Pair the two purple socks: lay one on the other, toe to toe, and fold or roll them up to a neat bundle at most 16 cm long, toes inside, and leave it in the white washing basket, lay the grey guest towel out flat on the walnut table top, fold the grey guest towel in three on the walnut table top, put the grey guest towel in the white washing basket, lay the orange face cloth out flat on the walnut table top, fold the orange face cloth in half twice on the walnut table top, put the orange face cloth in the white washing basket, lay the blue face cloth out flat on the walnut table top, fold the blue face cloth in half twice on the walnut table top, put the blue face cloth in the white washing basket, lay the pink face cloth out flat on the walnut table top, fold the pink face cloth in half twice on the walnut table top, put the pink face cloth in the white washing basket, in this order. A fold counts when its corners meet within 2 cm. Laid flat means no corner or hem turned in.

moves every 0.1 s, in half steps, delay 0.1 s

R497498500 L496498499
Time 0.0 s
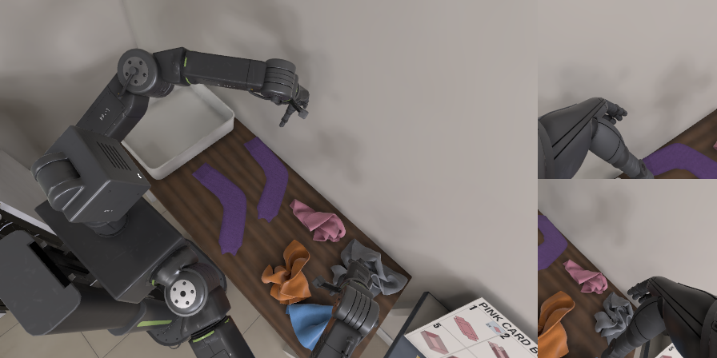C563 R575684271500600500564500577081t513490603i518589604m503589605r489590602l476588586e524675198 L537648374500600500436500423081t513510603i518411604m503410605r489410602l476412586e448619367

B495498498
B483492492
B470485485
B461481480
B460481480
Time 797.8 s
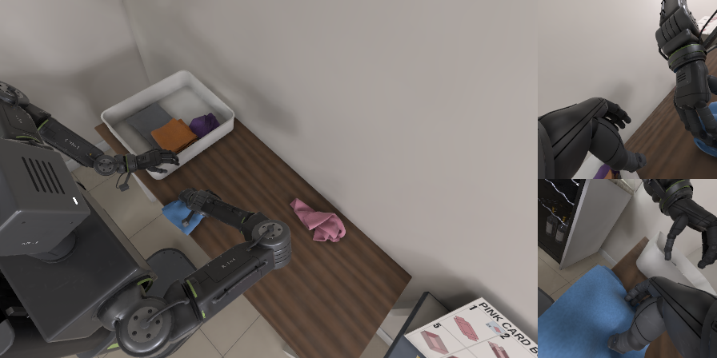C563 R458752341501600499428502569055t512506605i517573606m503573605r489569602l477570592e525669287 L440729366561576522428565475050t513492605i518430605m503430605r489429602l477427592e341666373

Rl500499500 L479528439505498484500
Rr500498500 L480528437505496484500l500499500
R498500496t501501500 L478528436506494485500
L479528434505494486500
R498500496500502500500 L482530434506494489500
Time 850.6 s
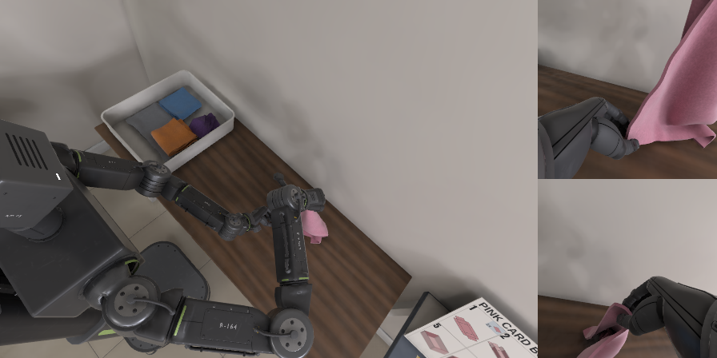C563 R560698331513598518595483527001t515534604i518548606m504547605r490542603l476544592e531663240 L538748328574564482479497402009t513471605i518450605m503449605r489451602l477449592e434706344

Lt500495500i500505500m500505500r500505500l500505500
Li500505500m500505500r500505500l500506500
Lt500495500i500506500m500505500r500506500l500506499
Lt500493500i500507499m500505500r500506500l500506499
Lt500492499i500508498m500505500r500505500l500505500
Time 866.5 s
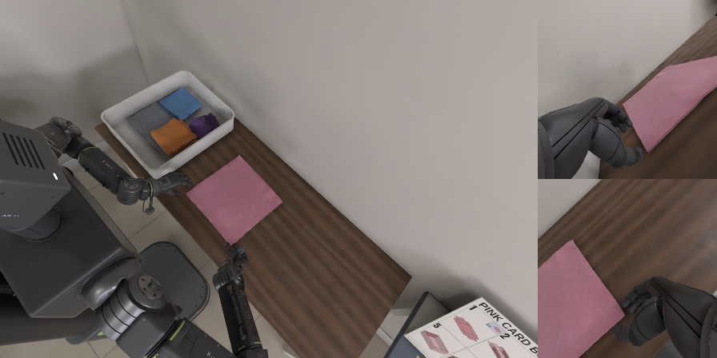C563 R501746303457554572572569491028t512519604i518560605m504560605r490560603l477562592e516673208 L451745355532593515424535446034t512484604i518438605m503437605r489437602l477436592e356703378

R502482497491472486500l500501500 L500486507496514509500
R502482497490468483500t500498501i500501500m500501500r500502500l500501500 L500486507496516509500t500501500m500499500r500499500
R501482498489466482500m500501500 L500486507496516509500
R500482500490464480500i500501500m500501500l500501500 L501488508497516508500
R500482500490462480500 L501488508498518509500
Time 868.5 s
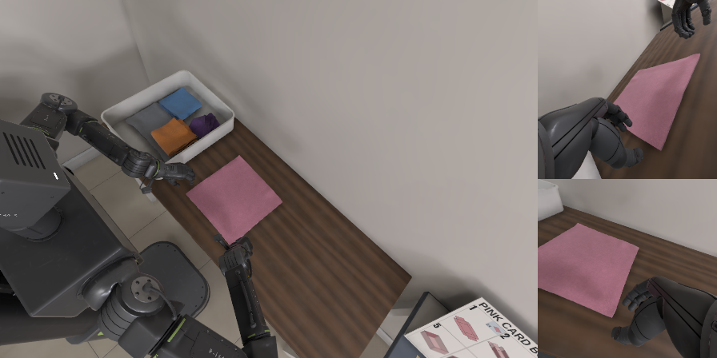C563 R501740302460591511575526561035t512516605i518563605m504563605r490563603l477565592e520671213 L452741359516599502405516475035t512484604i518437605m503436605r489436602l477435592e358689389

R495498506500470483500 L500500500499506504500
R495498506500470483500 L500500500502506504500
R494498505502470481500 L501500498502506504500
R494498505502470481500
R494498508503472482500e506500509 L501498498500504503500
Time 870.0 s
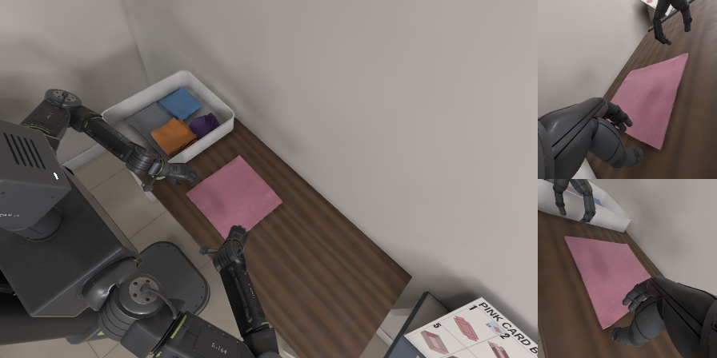C563 R500740307493600502528500596036t512515605i518564605m504563605r490564603l477565592e521673216 L453741358510599502402511483035t512484604i518437605m503436605r489436602l477435592e361687391

R498500499501498498500
hold
hold
hold
R497508500498494499500i500499500r500499500 L500508497499504504500m500501500
R494518501498486496500t500502500i500498500m500498500r500498500l500498500 L500518493498508509500t500498500i500502500m500502500r500502500l500502500
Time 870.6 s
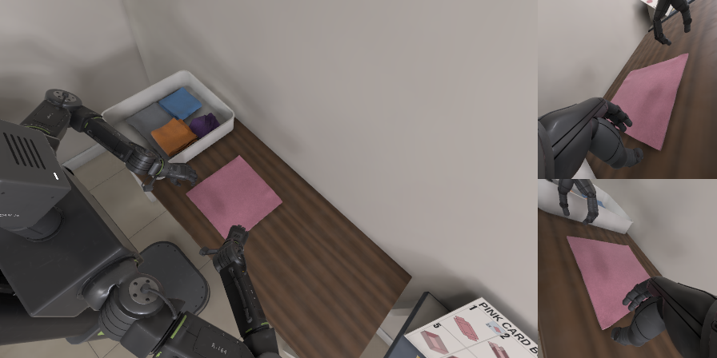C563 R500740307493600502526500596036t512515605i518564605m504563605r490564603l477565592e521673216 L453741358510600502402510483035t512484604i518437605m503437605r489436602l477435592e361687391

R494536501496476492500t501506499m500499500 L501532488499512514500t500496500m500501500
R494548501493468490500t500502500i500498500m500498500 L500542483498516519500t500499500m500501500l500501500
R494552501492472491500m500499500 L501546486498514519500t500498500i500501500m500501500l500501500
R496546502494482495500 L500544490498510516500t501493499i500504499m500503499
R497538500494492498500 L499538494499504512500t500500501i500500501m500501500
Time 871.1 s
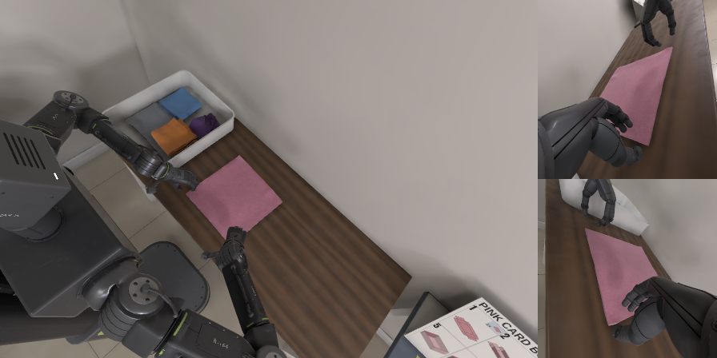C563 R499750308499600497508503600031t512518605i518561605m504561605r490562603l477564592e522677220 L454750356497600500400497493028t513480604i518440605m503439605r489438602l477437592e367689392

R497530500 L500530497500502507500i500499500
R496520499496500499500 L498520499501500506500
R498512499 L498512499t500502500i500499500
R498506499497500500500
L498502499
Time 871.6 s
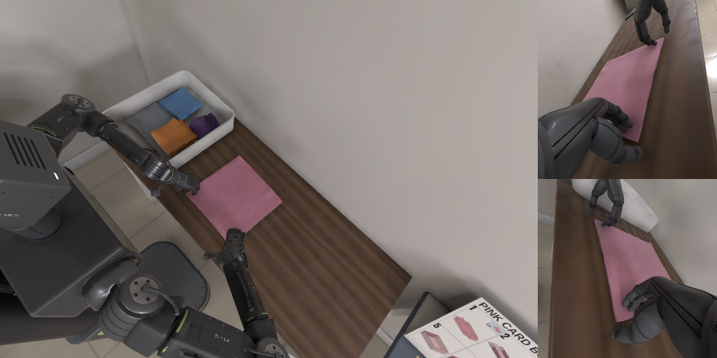C563 R499754308500600494507506600031t512518605i518561605m504561605r490562603l477564592e522680222 L454754356493600500400493493030t512482605i518439605m503439605r489438602l477437592e370691391

R498502499 Lm500499500
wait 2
R496502495 L495502496
R493502492 L492502494m500499501
R487502488i499500501 L485502486
R482502481m500501501 L480502480
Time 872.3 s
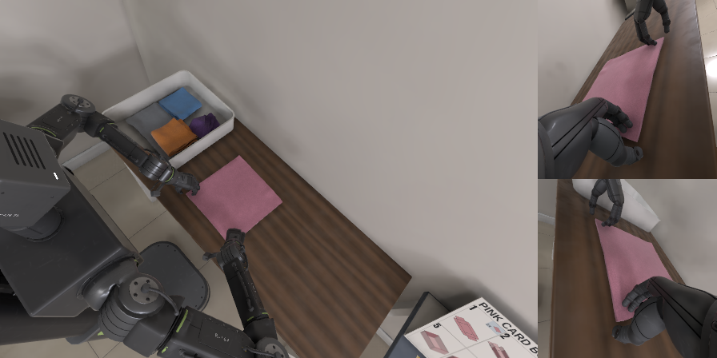C563 R499754307499600494507506600031t512518605i518561605m503561605r490562603l477564592e522680222 L453754355493600500400493493032t512483605i518439605m503438605r489438602l477437592e369691391

R478502476500500500500 L475502476500500500500
R477502475 L475502473e488504496
R477504475500500500500i501499499 L474502475498500499500e488502496
R477504475500500500500 L472502474e486502495
R477504475m500499500 L472502474e485504494
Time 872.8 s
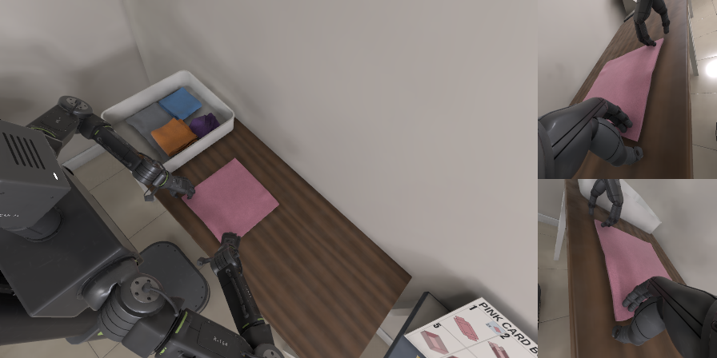C563 R494754303500600495507505600032t512517605i517561606m503562606r490562603l477564592e520679218 L449754350494600500400494493032t512483605i518438605m503438606r489438602l477437592e366692390

R477502475502500501500 L472502474501500498500e483506492
R475504473503500500500 L471502473500500497500
R475504473504500501500 L470504470501500496500
R475504473506500499500 L470504470499500494500m500501500
R475504473507500500500 L469504471500500493500
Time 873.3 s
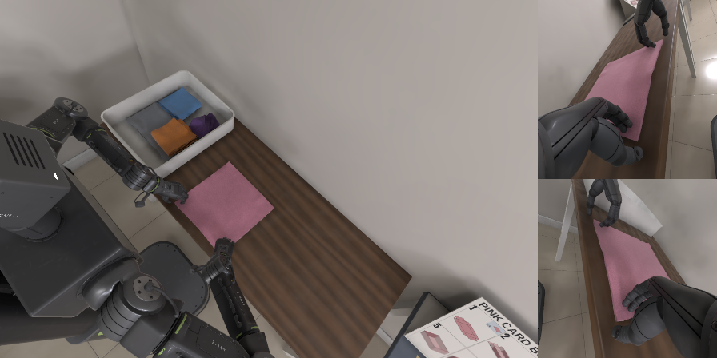C563 R489754297500600498507502600031t512517605i518561605m503561605r490562603l477564592e518678214 L442754344497600500400497493032t512483605i518438605m503438606r489438602l477437592e361694387

R477504475508500499500 L471504475500500490500
R481504476510500500500 L474504478501500488500i500501500
R484506481514500498500 L479506482501500486500
R486506482518500499500m500501500 L482506484500500483500m501500499
R488508483523500500500 L485508486501500476500
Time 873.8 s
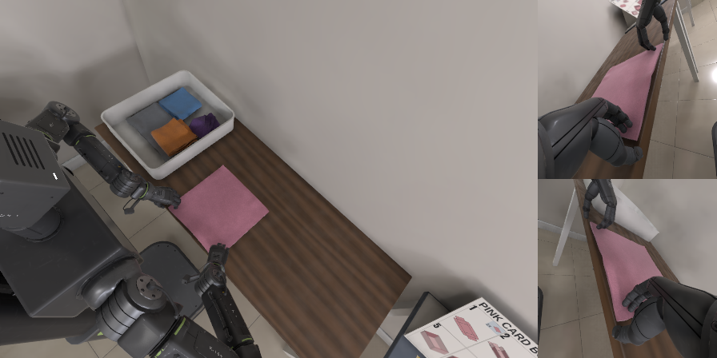C563 R486755293501600508507492599032t512517605i518561605m503562605r490562603l477564592e515677209 L438755339507600501401507493032t512483605i517438605m503439605r489438602l477437592e354695384

R489508484528500499500 L484508488502500471500
R489510484531500499500 L484508491501500468500
R490510487532500497500m500499500 L484510491503500467500m500500501
R490510487531500499500 L486510492503500467500i500502500m499501501
R491510488531500499500m500498500e487510490 L489508492501502468500
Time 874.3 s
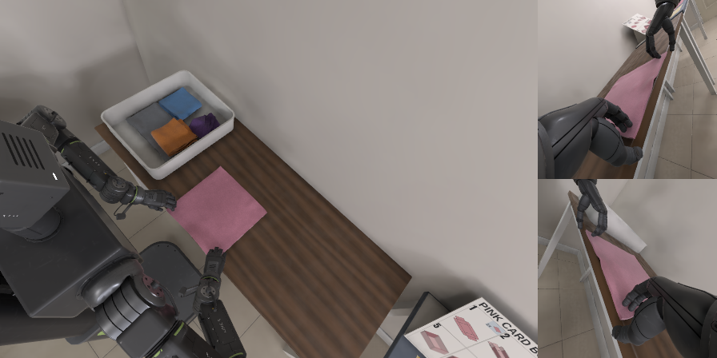C563 R484756291503595531507469595032t512517605i518562605m503563605r490562603l477564592e511677204 L436756338531595503405531493032t512483605i517438605m504438605r489438602l477437592e344695378

R493510490531500499500 L490508493503502470500
R492508491531500499500 L490510493503500470500l500499500e477506480
R492508491528498499500m501497500 L490510493502500471500
R492508491528498499500i500498500 L490510493502500471500
R494508495528500499500 L492508494502502471500i501502500
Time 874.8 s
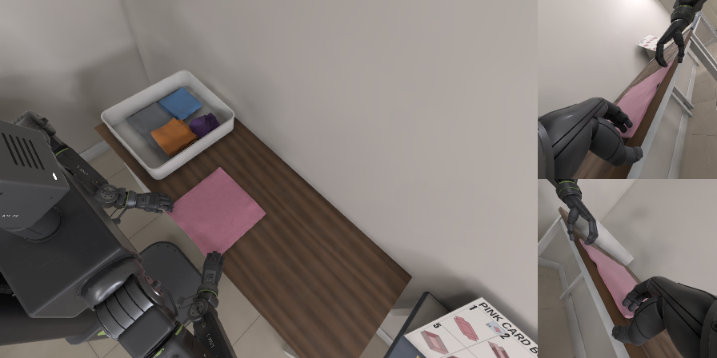C563 R483758290504586552506448585032t512517605i518562605m504562606r490562603l477564592e509680203 L435758337551586504415551494032t512483605i517438606m503438606r489438602l477436592e340697374

R494508495528500499500 L495508494501502473500
R495506496521500498500 L496506495501502478500
R495506496516498499500m500497499 L496506495499500484500i500502499m501501499
hold
Ri500498500 Li500503499
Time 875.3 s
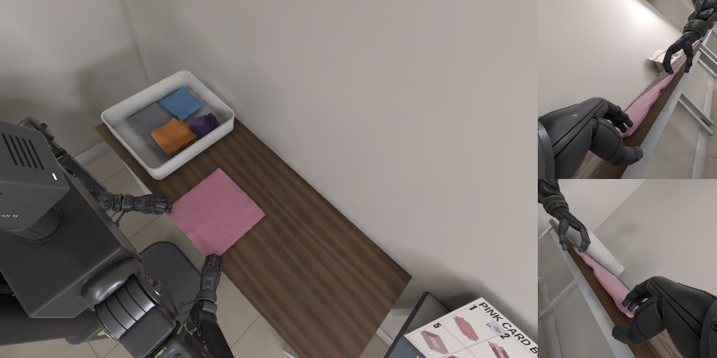C563 R482758290504577564505436576032t512517605i518562605m504562605r490562603l477564592e508684203 L435758336564577504423564494032t512483605i518438605m504438605r489438602l477436592e339699371

L498500499
Lm500501500
Li499503500
Ri500497500m499497500r500499500 Lt500499500l500501500
R499500502
Rt500503500i500496500m500496500r500497500l500497500 L500500500t500497500i500503500m500503500r500503500l500502500
R500500503t500506499i500496499m500498499r500493500l500493500 L502500501t500496499i500502500m500501500r500506500l500505500
R500498503t500503500m500497500r500497500l500498500 L504498501t501491498i500505499m500502499l500505500
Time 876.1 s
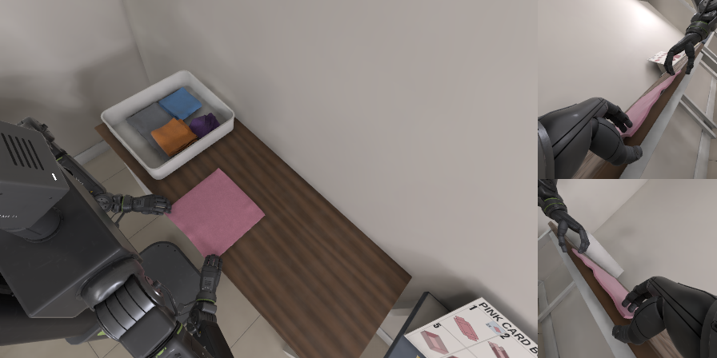C563 R482758290504576565505435576026t512521604i518560605m503560605r490558603l476559592e508685203 L435758336564577504424564494028t513479604i518439605m504439605r489442602l477440592e339699371

R499498504t500503499m500499499r500495499l500495500 L504498501t500498500i500505500m500505500r500502500l500503500
R499496504t501506498i500495499m500498499 L506496499t500499500i500502500m500501500r500502500l500502500
R499496504t500503500i500496500m500495500r500498500l500498500 L503496500t499502501i500501500m500500501l499502500
R499496504t500502501m500496501r500497500l501498500 L503496500t500497500i500505500m500504500r500504500l499504500
R501496506i500497500m500496500 L504496501
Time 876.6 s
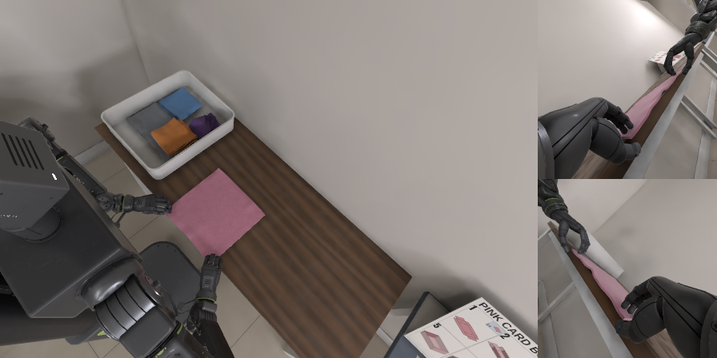C563 R482757291504576564505436576018t513525604i518556605m503556605r490554602l477556592e508684203 L436757336564577504423564494022t513477604i518442605m504442605r489446602l477444592e340699372

R501496506t500503500i500496500m500495500r500495500l500496500 L506496499t500496500i500505500m500505500r500505500l500505500
R501496506t500504500i500496500m500495500 L506496499t500497500i500506499m500505500
R499494504t500505500i500496500m500495500r500495500l500495500 L504494501t500497500i500506500m500505500r500504500l500505500
R499494504t500504500i500496500m500495500 L504494501t500497500i500506500m500505500
R501496506t500505500i500496500m500495500r500495500l500495500 L504494501t500497500i500506500m500505500r500505500l500505500
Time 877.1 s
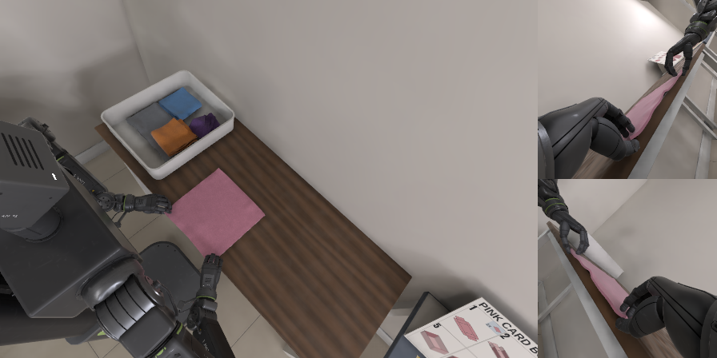C563 R482756292504577564505436576006t513531605i518549605m503549606r490547602l477549592e508684204 L437756336564577504423564494008t513471604i518450606m504450606r489452602l476451592e340699372

R499496504t500505500i500496500m500494500r500495500l500495500 L503496500501500498500t500496500i500507499m500506499r500505500l500506500
R499496504t500505500i500495500m500494500r500494500l500495500 L503496500i500507499m500506499r500505500l500506500
R499496502t500506500i500495500m501493499r500494500l500495500 Lt499496500i500507499m500506500r500505500l501506500
R500496500t500507499i500494499m501492498r500495499l500495500 L500496500t499495500i500507499r500505500
Rt500509499i500493499m500492499 Lt500494500i500507498m500506499
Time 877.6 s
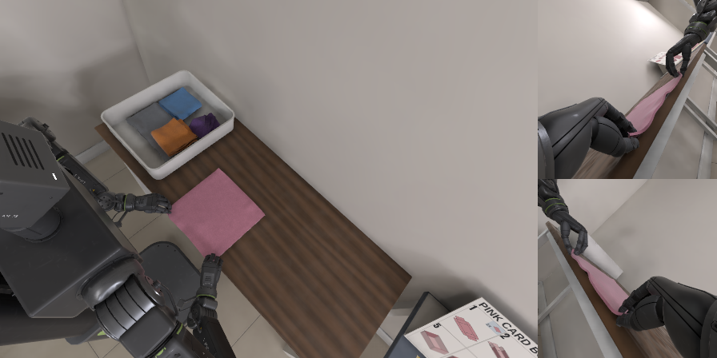C563 R482755293504576564505436576000t513532606i518546606m503545607r489540602l476541592e508684204 L438755336565576505424565495002t513470606i518456606m504455607r489460602l477459592e340699372

R500498500t499505498i500492498m500497498 L498498499t500495499i499504499m500503499
Rt499505498 Lt500487496i499507497m500506497
Rt500514496i499494498m501494497r500499500 Lt501481493i498511496m500508496
Rt501521494i498492497m501493497 Lt501479492i498512495
Rt501525492i498490496m501492497
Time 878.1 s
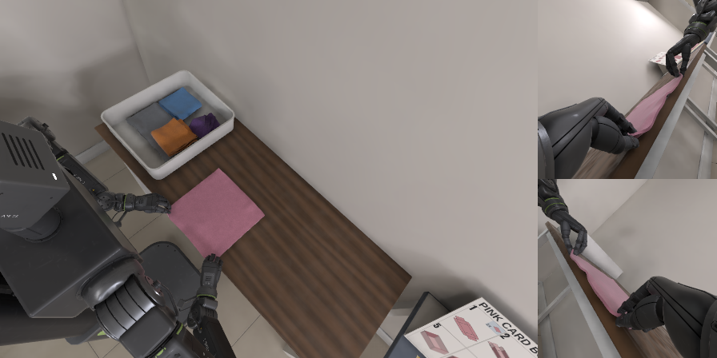C563 R482755293504576564505436576000t513533606i518545606m503543606r489538602l476540592e508683203 L438755336564576505424565495000t512469606i517457606m503456606r489461602l477460592e340699372

hold
L500500500
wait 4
L500502500
hold
hold
L500500500t502482494i501511496
Lt502481493i500512495
Lt502480493
Lt502480492
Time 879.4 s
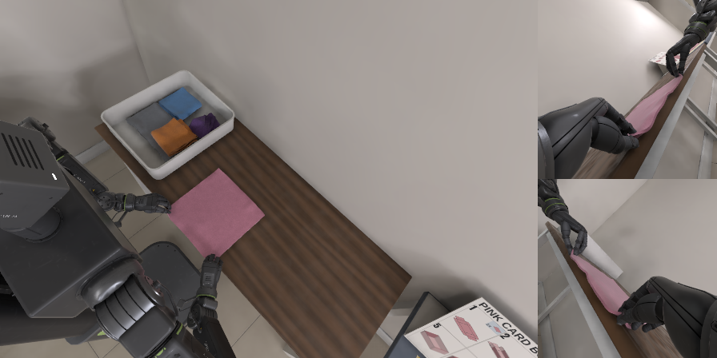C563 R482755293504576564505436576000t513534606i517546607m504543607r489538602l476540592e508683203 L438755336564576505424565495000t512469606i516456606m502457606r489461602l477460592e340699372

Lt502482494i501511496
Lt502487496i502509497m501506498
R500496500 L500498500499500502500t501489496i501508497m501505498
R500490500498500503500 L500492500498500503500
R500480503495502506500 L503480502494500505500t501487496
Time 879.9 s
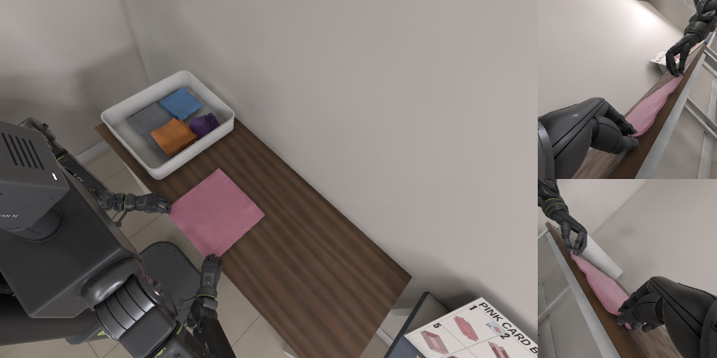C563 R482754293503577564506436577000t513534606i517546607m504543607r489538602l476540592e508683203 L438754336563577504423564494000t513471606i518459605m503457607r489461602l477460592e340699372

R505468506493502510500 L505468506490500507500i499506498
R510462510492502511500 L510462510488498509500
R515458516489504512500 L515458516489496512500t501485496
R519460522489504512500 L522460521489494512500i499507497m501505497
R523460525487506510500 L525460527490494513500
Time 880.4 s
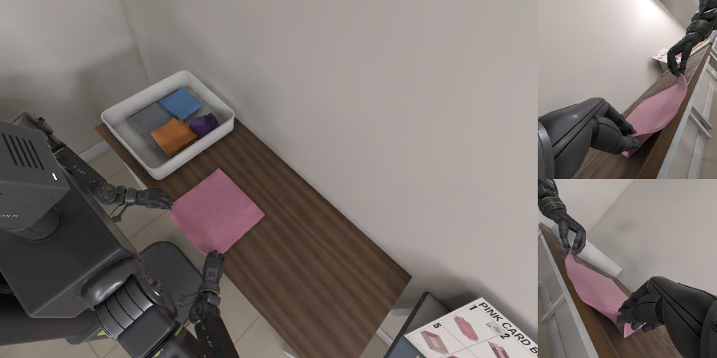C563 R485747295499581558512443581000t513534606i517546606m504543607r489538602l476540592e511676202 L440747338558582499419557488000t513470606i518457606m503457607r489461602l477460592e339695375

R527462528487506510500 L528462529490494513500
R529462532487508510500 L530462530489494514500t501486495i499509496m500506497
R529464532486508512500 L530464530486492515500
R527464531485508514500 L528464529486490515500t501485495i500510496
R528462529484510515500 L528462529485490516500
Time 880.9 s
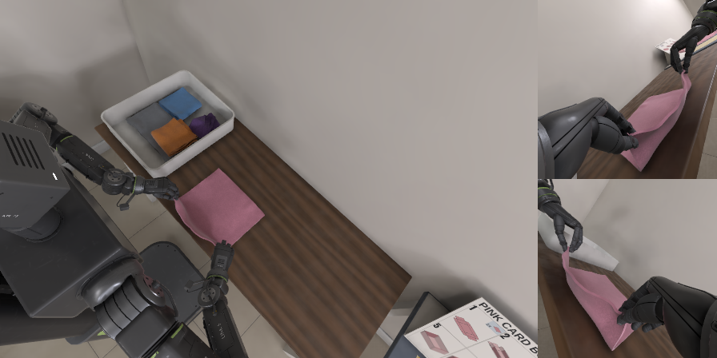C563 R492738303494588548523455586000t513534606i517546606m504543607r489538602l477540592e513671203 L447738346548588493414545477000t513469606i518456606m503457607r489461602l477460592e344691381

R527460528482510517500 L528460529486490519500
R528460529480512517500 L528460529483488520500
R527462531478512519500 L528462529482486521500t501484495
R527464531480512520500 L528466529482486521500i497510496
R525470529480512520500 L528470529479486522500t501484494m501507497e544478531
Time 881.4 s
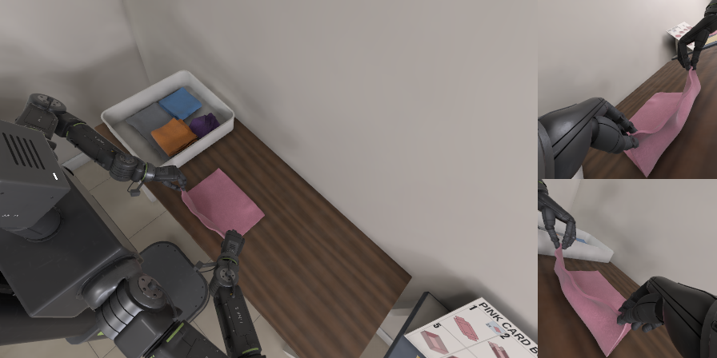C563 R498731309486592536535471589000t513534606i517546606m504543607r489538602l477540592e516668206 L453731352536592486411529465000t513469606i519456606m502456607r489461602l477460592e352687388

R525476527480512520500 L527478531480486520500t501483494i498511496e544478528
R525484527480512520500 L527484528480486520500
R523488525480514520500 L525488527481486518500
R523492525480514520500 L523490525480486517500i499511496
R523492525483514520500 L523490525480486517500t502481494
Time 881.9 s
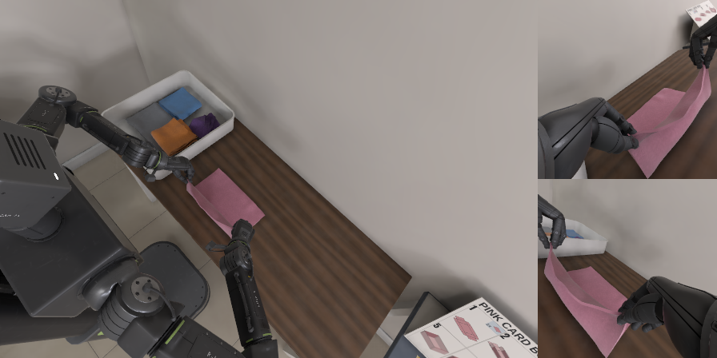C563 R503728314474594523546491588000t513534606i517546606m504543607r489538602l477540592e520669212 L459728358524594474413509452000t512469606i518457606m503457607r489461602l477460592e361684393

R522494524483514520500 L523492525478484516500t502481493
R522494524483514520500 L523494525480484517500t502480493i498511496
R523496525484514518500 L523496525481484516500m501507496
R523502525484514518500 L522502527481484516500t502479492
R526510525484516518500 L524510528481482516500
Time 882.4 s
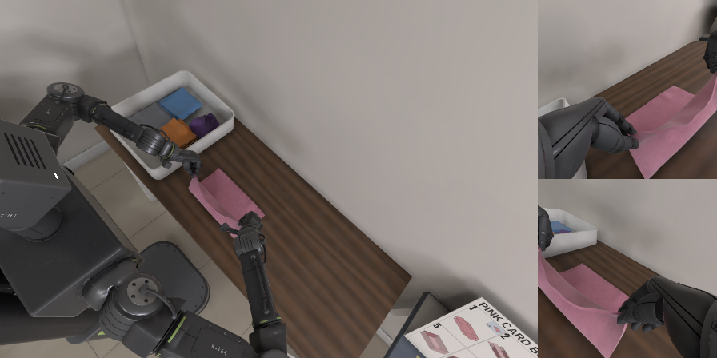C563 R509727320461591514556512582000t513535606i517546606m504543607r489538602l477540592e524672220 L465727364516590460420488441000t512469606i518457606m503457606r489461602l477460592e368682395

R525520527484516518500e515512544 L525520529481482516500t502479492i499512495m501507496
R525530527485516516500 L525532529481482516500
R525538527485516516500 L525540529482482514500i497512495
R526542525488516516500 L524544528482482514500t500478492
R526542525488516516500 L525542527483482512500
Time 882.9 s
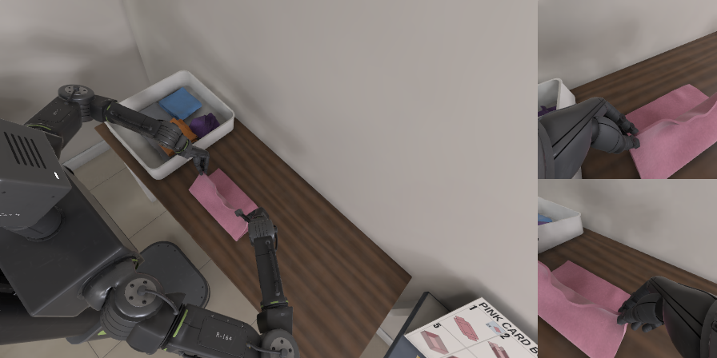C563 R515735326450586509563529572000t513535606i517546606m504543607r489538602l476540592e526676230 L471735370511585449431469434000t513470606i517458606m503458606r489461602l477460592e375685395

R525540524489516514500 L522540527484482511500m501507497
R526536525490514513500 L522536527484484511500
R526536525492512511500 L524536528486486509500
R523536525492510511500 L524534528487486510500
R523536525490510510500t502522492 L525536527488488509500
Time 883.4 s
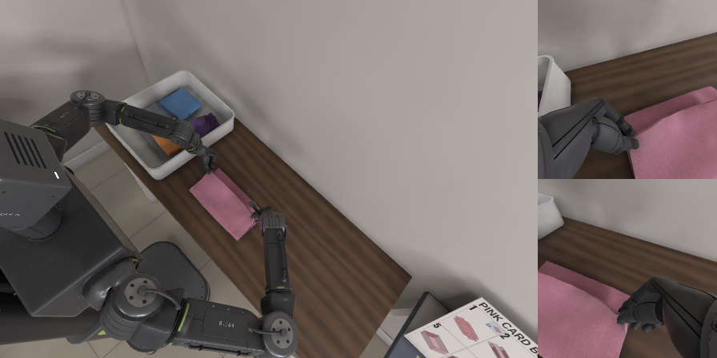C563 R520743332442581508566541563000t513535606i517546606m504543607r489538602l477540592e526681239 L476743376511579440442456431000t512470606i517458605m503458606r489461602l477460592e382688393

R522534524491508508500 L523534525488488509500
R523534522492508507500 L522534524488490509500
R518528519495506506500 L517530520491492508500e534504495
R515522514496504505500 L514522515494494505500
R508512509 L508512509
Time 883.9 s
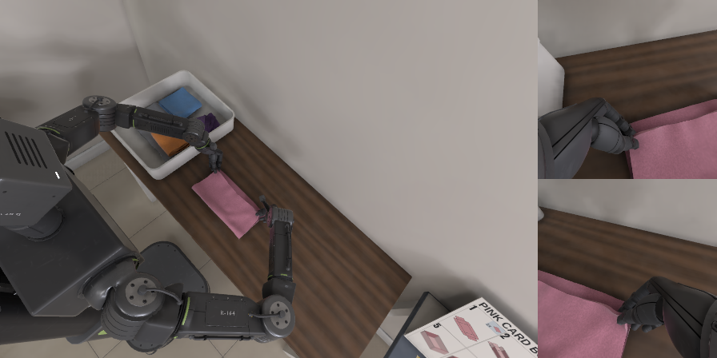C563 R525750337437578506566548558000t513535606i517546606m504543607r489538602l477540592e526685247 L481750381510575434449447432000t512470606i517458605m503458606r489461602l477460592e389690392

hold
hold
R498498499498500499500
hold
hold
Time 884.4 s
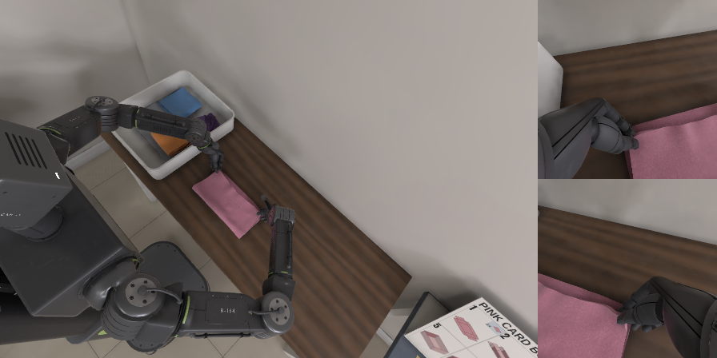C563 R525750337438578506566548558000t513535606i517546606m504543607r489538602l477540592e526685248 L481751381511575435450447431000t512470606i517458605m503458606r489461602l477460592e390690392

hold
hold
hold
L497498498
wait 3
R500500503 L499500504
R504502505 L503500510
R507504508 L504502511
R508504509 L504502511
